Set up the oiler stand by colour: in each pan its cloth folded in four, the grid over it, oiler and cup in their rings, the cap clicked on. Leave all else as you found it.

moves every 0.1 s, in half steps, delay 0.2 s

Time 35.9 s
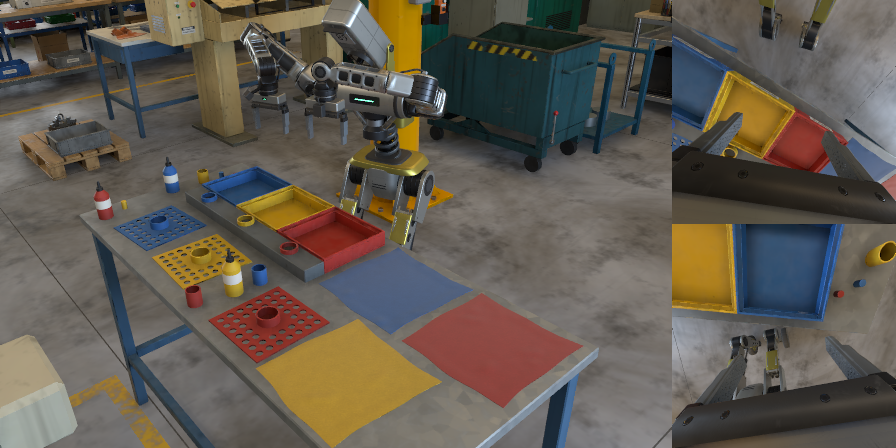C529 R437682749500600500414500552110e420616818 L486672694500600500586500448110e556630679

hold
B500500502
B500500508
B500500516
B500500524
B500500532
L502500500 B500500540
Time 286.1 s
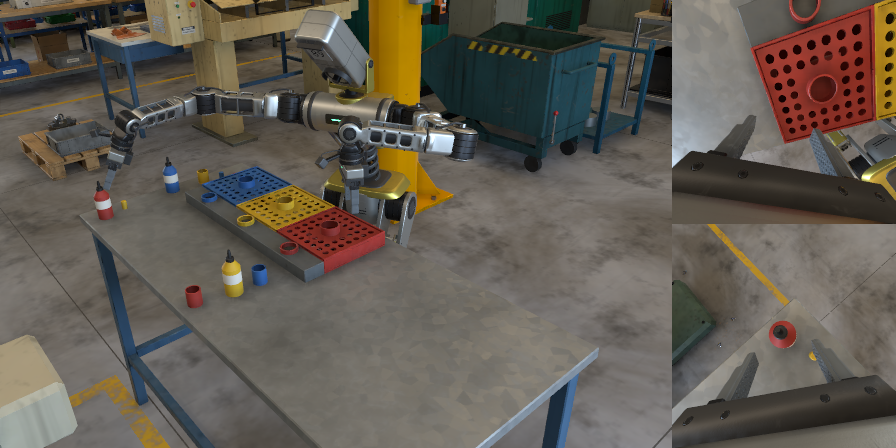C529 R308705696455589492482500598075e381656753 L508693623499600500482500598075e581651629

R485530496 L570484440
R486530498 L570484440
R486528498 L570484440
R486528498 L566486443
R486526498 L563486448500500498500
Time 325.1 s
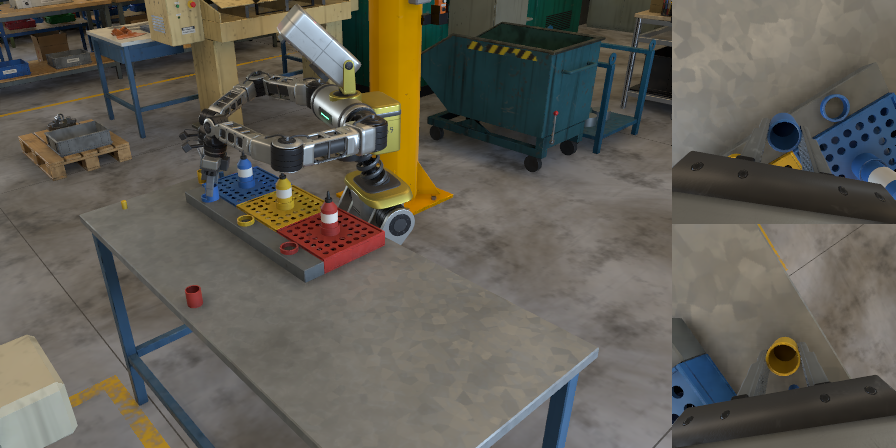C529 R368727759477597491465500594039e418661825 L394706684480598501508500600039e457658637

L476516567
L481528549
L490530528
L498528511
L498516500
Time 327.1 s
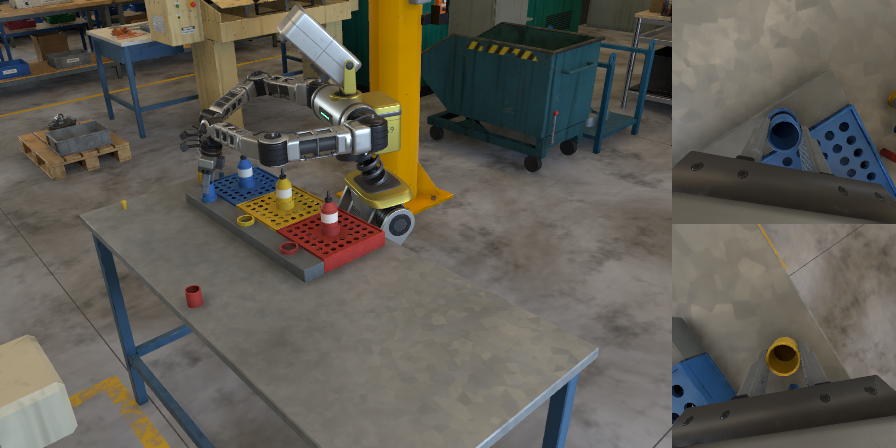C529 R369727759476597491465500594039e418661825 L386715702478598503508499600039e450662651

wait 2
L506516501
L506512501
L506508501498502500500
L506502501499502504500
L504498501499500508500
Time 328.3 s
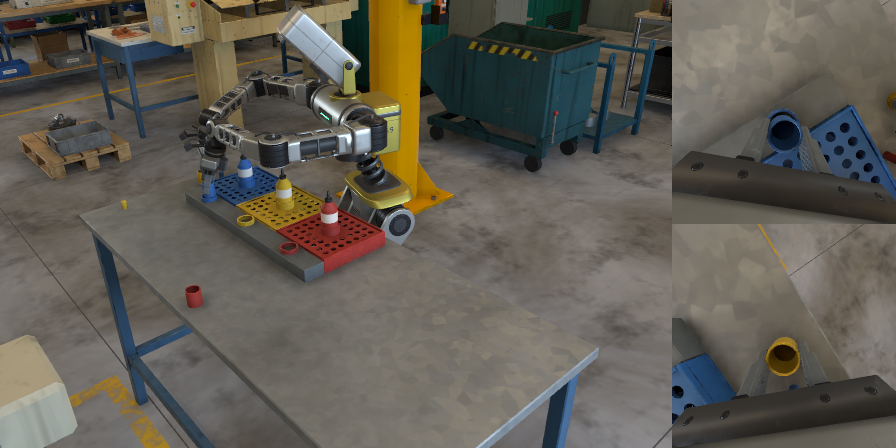C529 R368727759477597491465500594039e418661825 L387714703471596502508501600039e452662648

hold
L500500500
hold
L498502500
L498504498
L500506500
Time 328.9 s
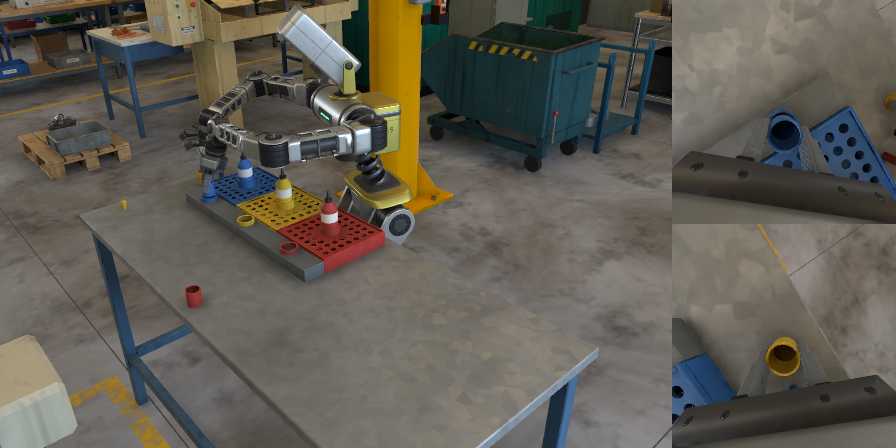C529 R368727759477597491465500594039e418661825 L386714702470595502508501600039e451662648

L500506500
L500508500
L500510500
L500510500
L500510500
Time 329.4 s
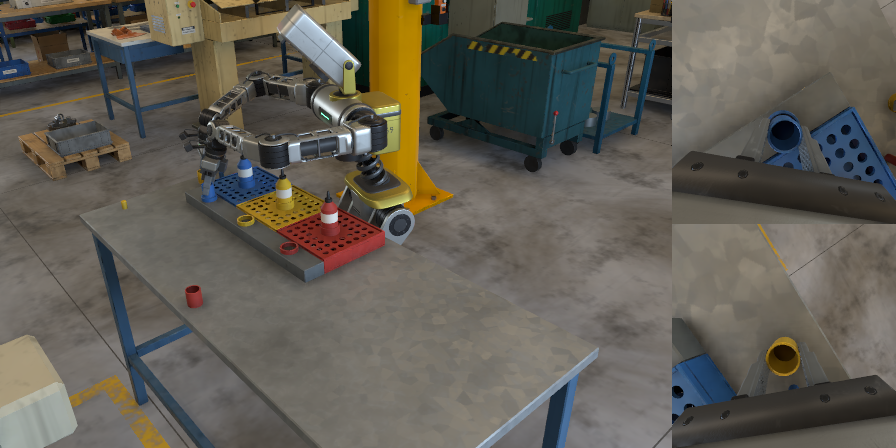C529 R368727759477597491465500594039e418661825 L386716702470595502508501600039e451663648

L500510500
L500508500
L500506500
hold
hold
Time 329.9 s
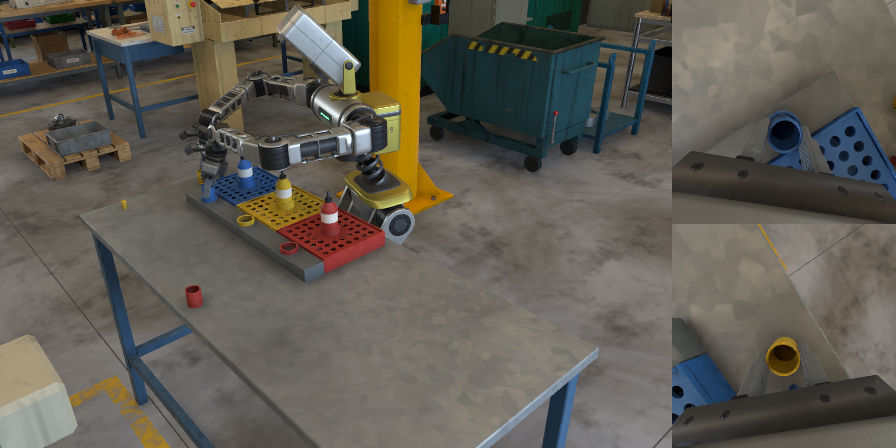C529 R369727759477597491465500594039e418661825 L386718702470595502508501600039e451664648

L500502500500500500511
hold
L500500500
hold
L500498500500500500514
hold
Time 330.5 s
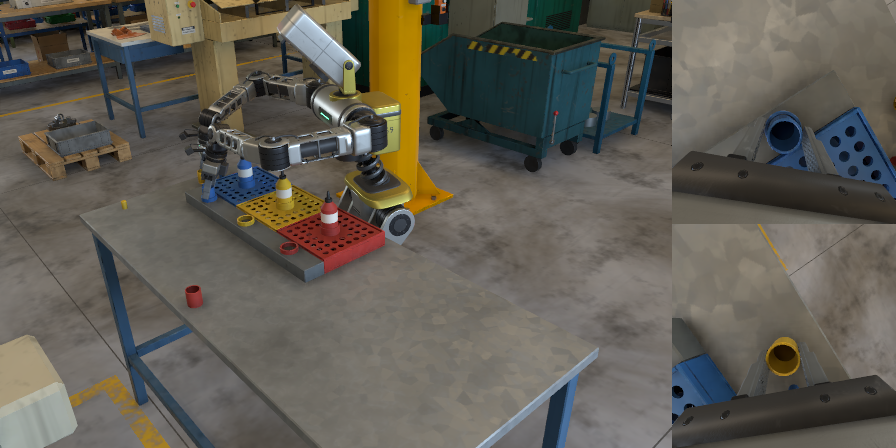C529 R368727759477597491465500594039e418661825 L386719702470595502508501600050e452664648

hold
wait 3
L506482499
L512462498
L519442495
R500498500 L524432486
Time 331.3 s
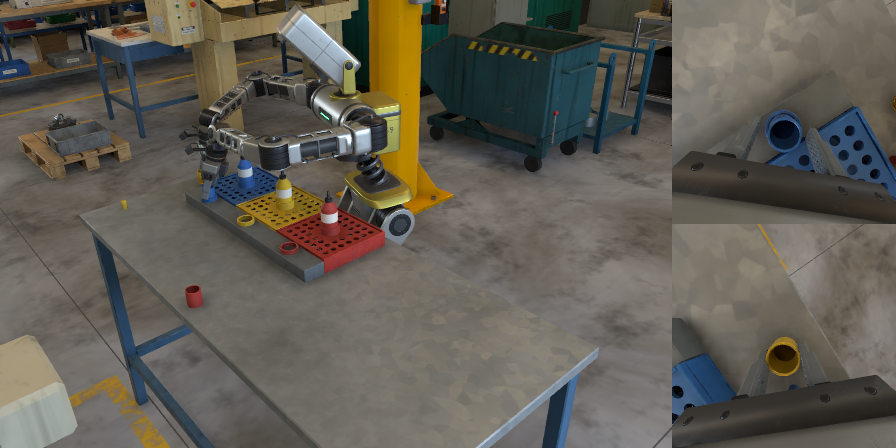C529 R368727759477597491465500594039e418661825 L387716702470595502508501600064e452662647

R500482498 L526440459500498500500
R500460498 L523458430500492502500
R497436496e500476498 L521480412500488502500
R497422492500498498500e500470498 L517498404498484502500
R500420474500488498500 L513504403498482502500
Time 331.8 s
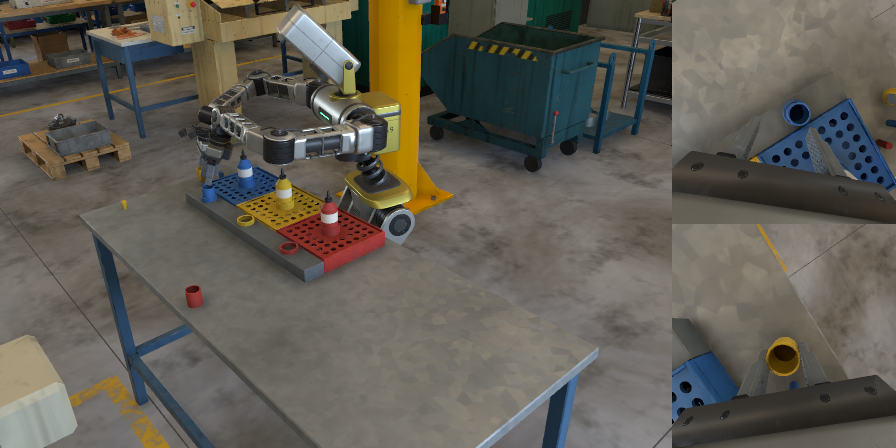C529 R368722759477597491465500594039e418659825 L393701691468595501504501600064e459655635

R506428448500476500500 L513506403498482502500
R513452425500472500500 L513504401498482502500
R516476408500470500500 L515504401500482502500
R515490402500470500500 L515504402501482504500
R517492400500470500500 L513506403499484504500
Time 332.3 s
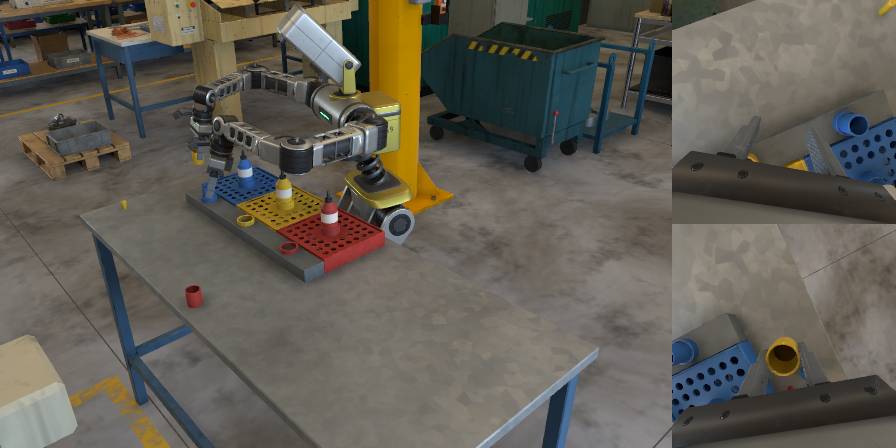C529 R370704746479597487449500586039e413653816 L397702664466594494487502599064e473657620

R517492402500470502500e472486427 L513504403498484502500
R517490402500470502500 L513504401498482502500
R519490402498470500500 L513504401499482504500
R519492402498470500500 L513504403499482504500
R525492403500470500500 L513504403498482502500e542498481
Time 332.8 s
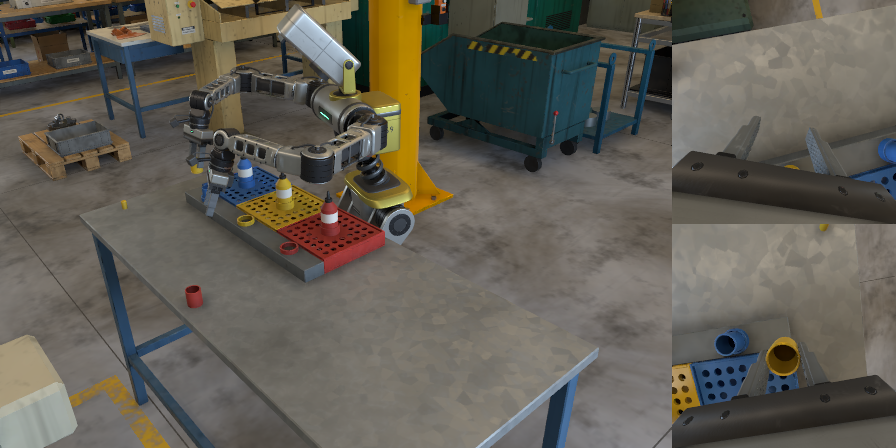C529 R375701719483597482427500568039e405650795 L401703637464593488471501596064e486659611

R536496407500470500500 L515504401498482502500e538498484
R549500415500470500500 L515502402499482504500e532500487
R563504423498470500500 L513504405501482504500
R570506430498470500500 L513504403499482504500
R572506432500470500500 L515504401498484502500
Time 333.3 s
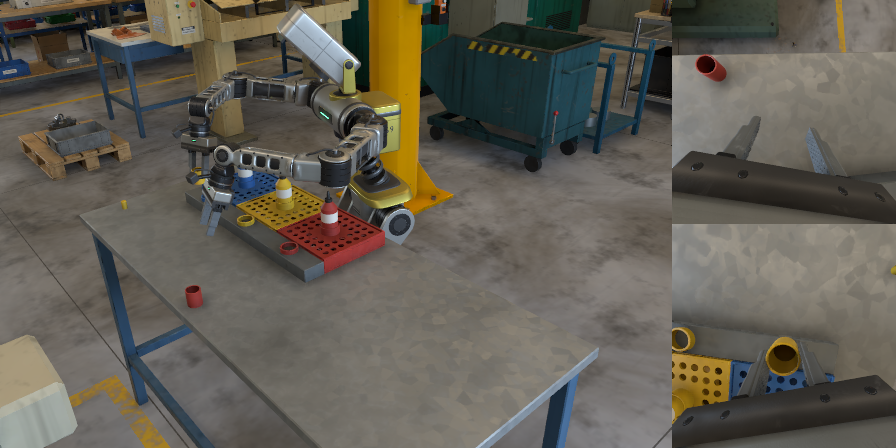C529 R385700694489597478410500544039e404650775 L405704610464591481455501589064e496659607

R574506432500470500500 L515502401498490502500
R574508432500470500500 L511506403
R572508432500472500500 L506520408
R572508432500476500500 L497536417500500500500
R571510436498486500500 L486554439
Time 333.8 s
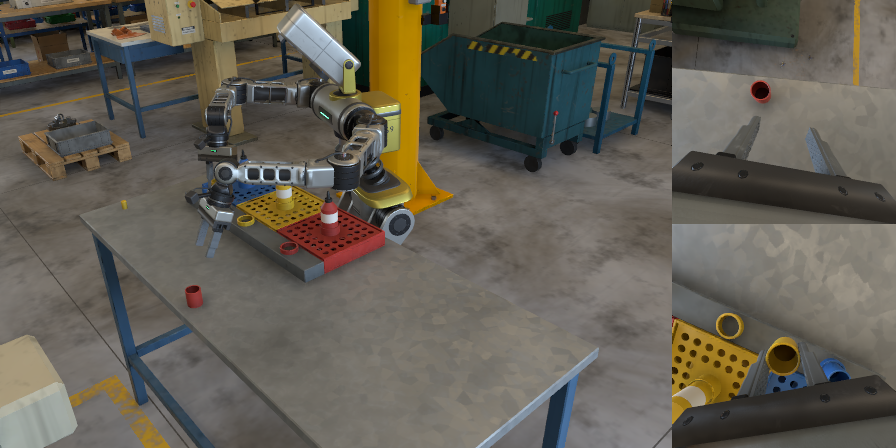C529 R405702675496597476401500517039e407651758 L408706583464591478447500585064e499661606

R564514441 L476568461
R548526456 L472566478
R532538471 L476558488
R516538485 L481544493
R505532495 L487530494
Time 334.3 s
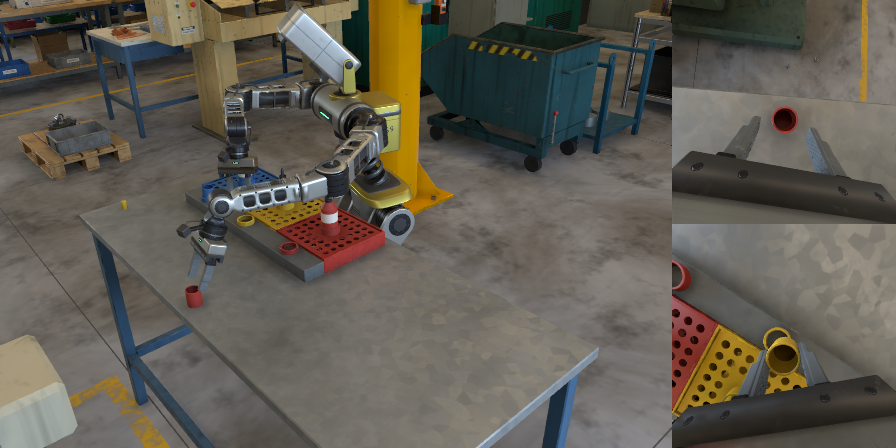C529 R422707660497597475400499508039e412654744 L404722570465591478447500585064e489668610

R500516498e501502496 L493514497
hold
hold
hold
R500502502
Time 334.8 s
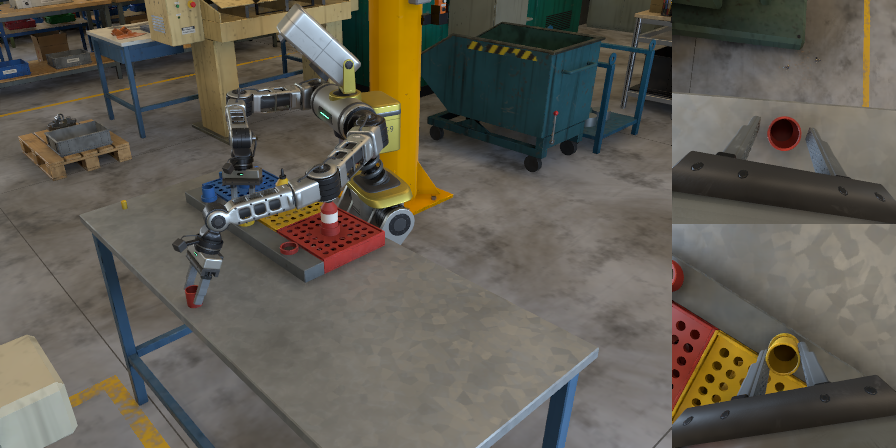C529 R423713658497597475400499508039e413656743 L402727569464591478447500585064e486670612

R503502504 L500500500
R503504504
hold
hold
hold
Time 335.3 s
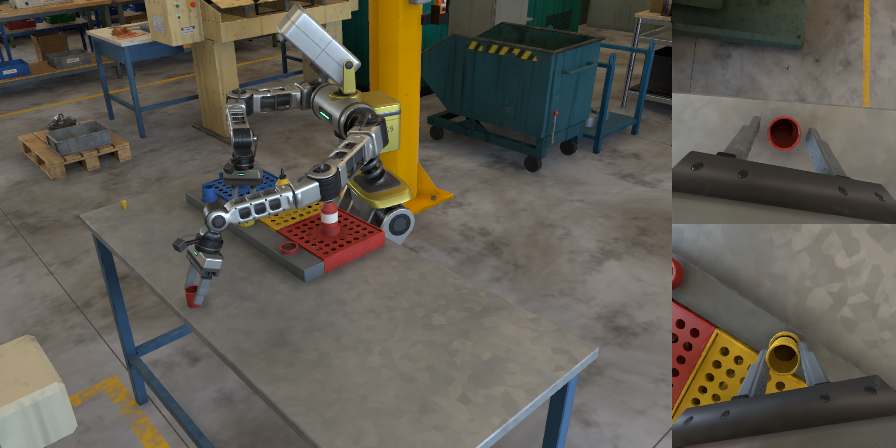C529 R424714659497597475400499508039e413656744 L402727569464591477447500585064e486670612

R500502500
R500504498
R500506498
R500506500
R500508502
R500510502
R500510500
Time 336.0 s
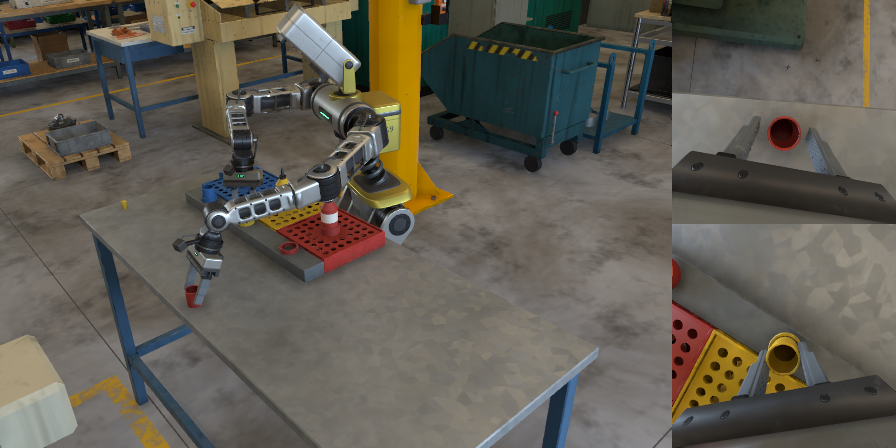C529 R423715659497597475400499508039e413657744 L402727569464591477447500585064e486670612

R500510500
R500508500
hold
hold
R500500498
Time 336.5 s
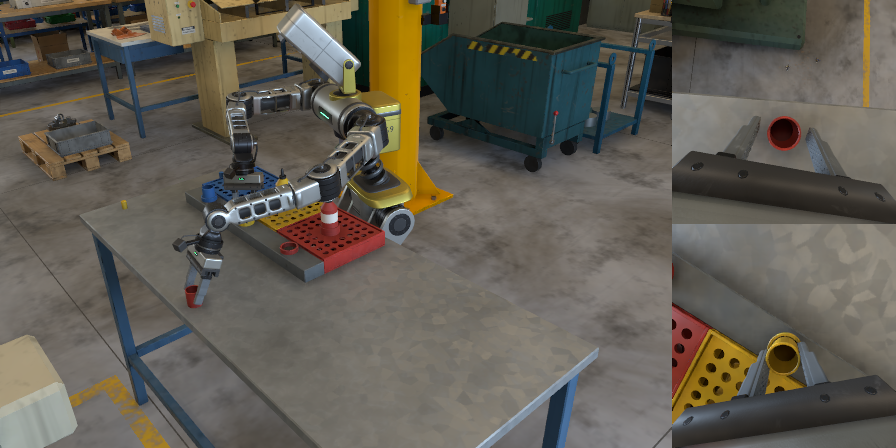C529 R424717659498597475400500508039e413658743 L402727569464591477447500585064e486670612

hold
R500500500
R500500500500500500511 L500500500500500500482
hold
hold
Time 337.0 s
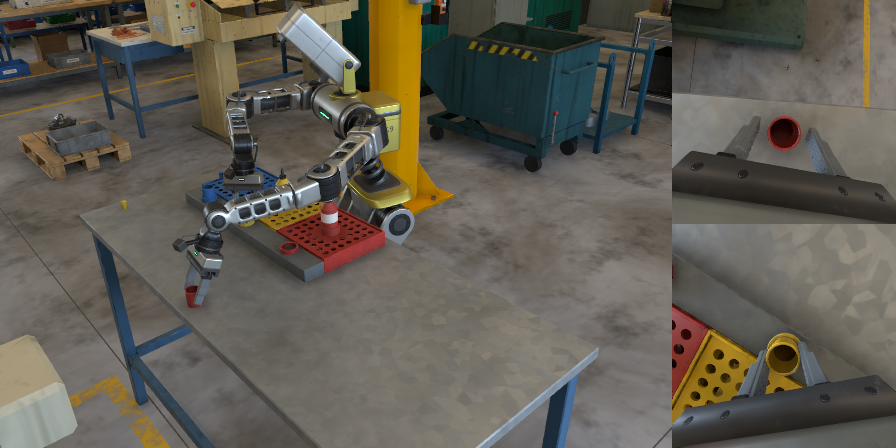C529 R423717659497597475400500508049e413658743 L402727569464591477447500585055e486670612

hold
R500500500500500500512 L500500500500500500489
hold
hold
hold
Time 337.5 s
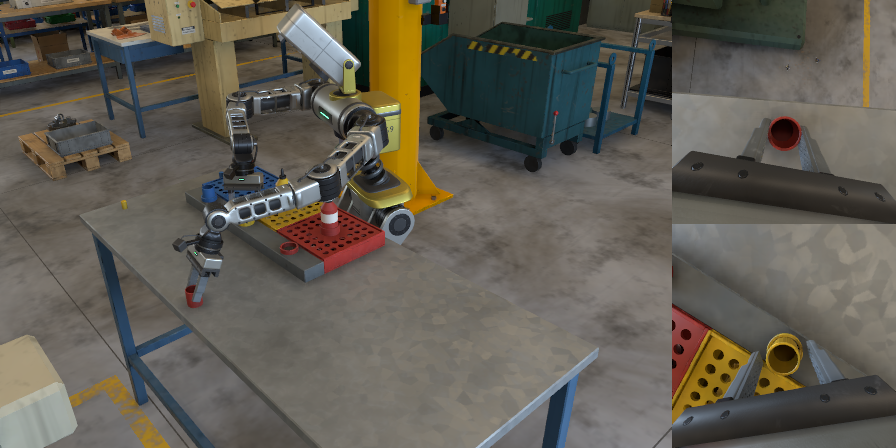C529 R423717659497597475400500508062e413658743 L402727569464591477447500585038e486670612

R500486502 L500492500500500500495
R500470502 L500480500
R496456503 L500468502
R493446507 L502462502
R484440517502506498500 L504456501
R478444526504516497500 L502452502
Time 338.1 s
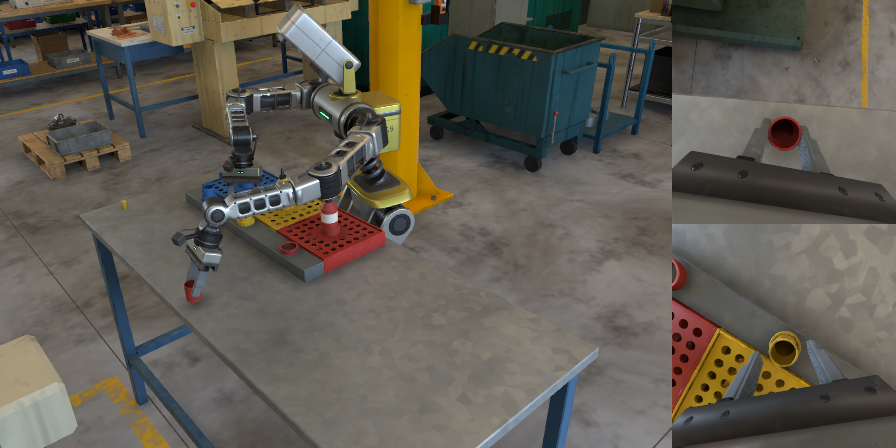C529 R423708660497597475400499508062e412653745 L402721569464591477447500585038e487667611

R465456536504526497500 L505452503500502500500
R458470545505532495500 L509456509500506500500
R453484550507534495500 L516460514500508500500
R452492552505534495500 L523468521500510500500
R452496552505534495500 L530480526502512500500
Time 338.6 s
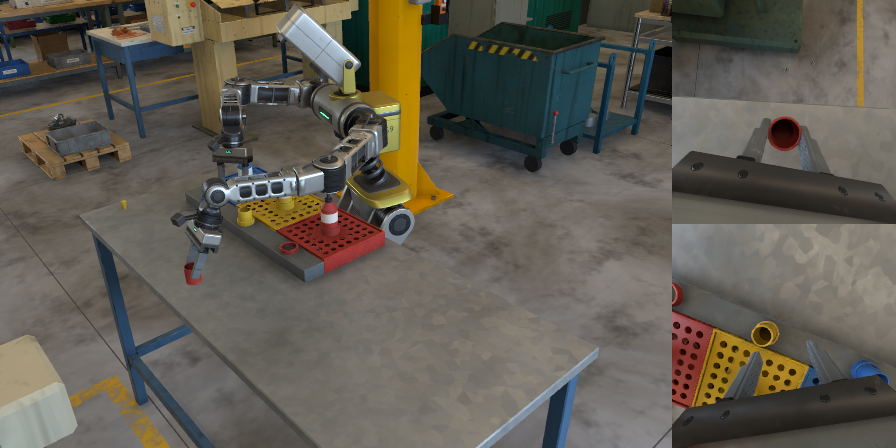C529 R413698670495598480405502532062e409647753 L404709571463591478450500587038e492662609

R452496552507534495497 L535490529502512500500
R452496552507536495500 L537498531500512500500
R452496552505536495497 L537500531500512500500
R452496552505534495500 L537500531502512500500
R452496552505534495500 L537500531502512498500e545494491
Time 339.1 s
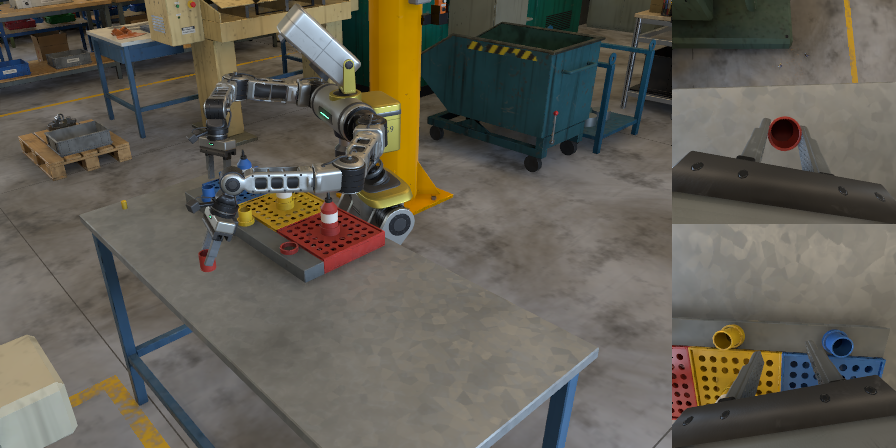C529 R400697684495599487422504562058e406646764 L414706579461590482460500592038e505662604

R454496554507534495500 L537500531500512498500e543494493
R456498555507536495495 L535500531500512500500e544498495
R461500559505536495500 L537502531502510500500
R465500562505534495497 L537500531502510500500
R470502565505534495500e498494541 L537498531500512500500
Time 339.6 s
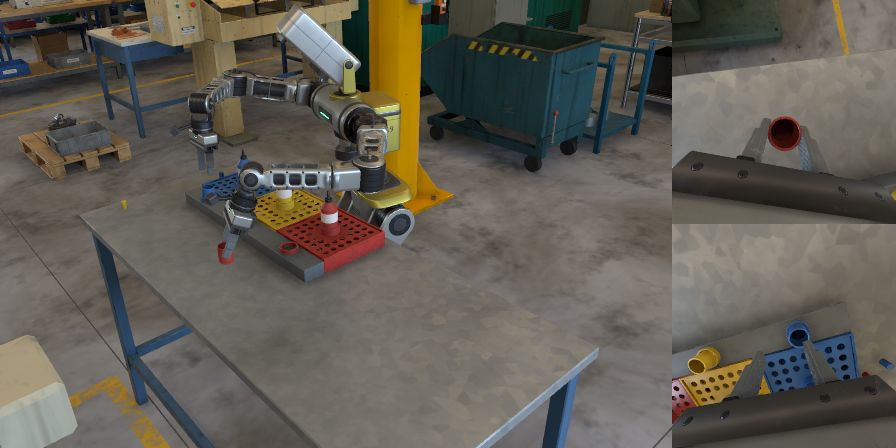C529 R387696700497600494447503584053e405646773 L424706587460591487470500595038e517661603

R474504567508534497500 L537500531500512500500
R480506566506528497500 L537500531502512500500
R482506568504520497496 L535500531502512500500
R485508569502512498500 L535500531500512500500
R487508571502504500497 L535500531500512500500
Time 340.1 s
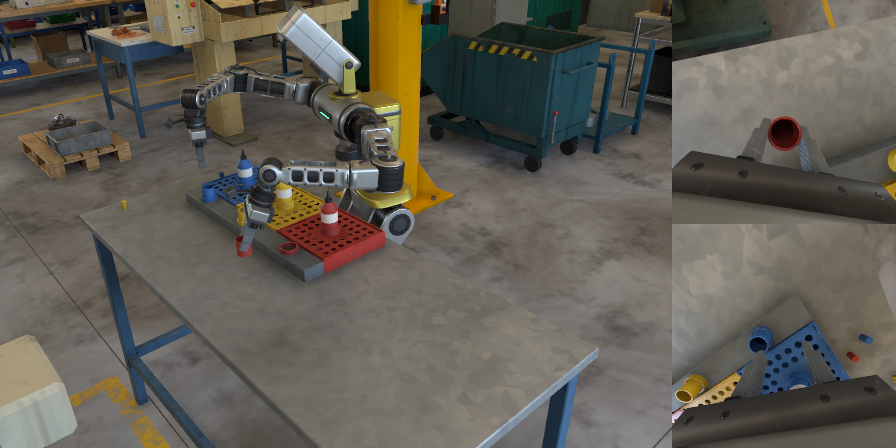C529 R380697718499600499472501596046e405646786 L434706596458591492481500598038e529661603

R487508571 L537498531500512498500
R487508569 L537498531500512498500
R489510569 L537500531500512500500
R493514570 L537500531502510500500
R498520567 L537500531502510500500
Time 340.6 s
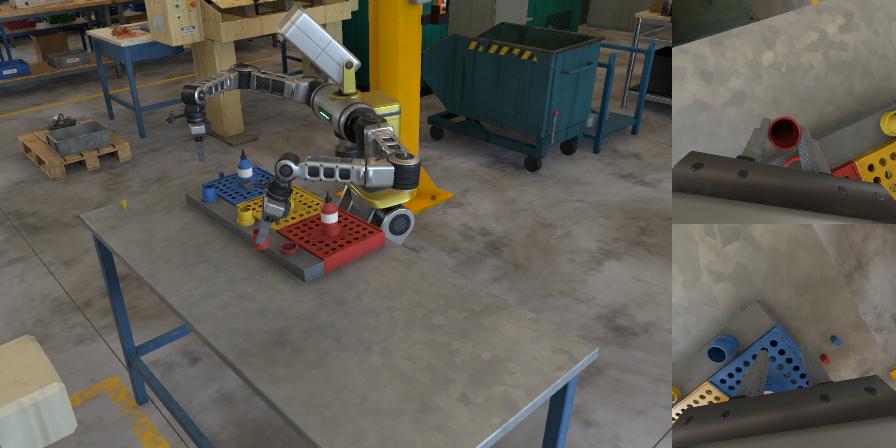C529 R377699737499600500474500596043e408648803 L444705604458591496492501600038e539661605

R504526566500500498497e523508555 L537500529500512500500
R512532563 L535502529
R517534556 L535504531
R522538551 L533512527
R525538545 L528518522
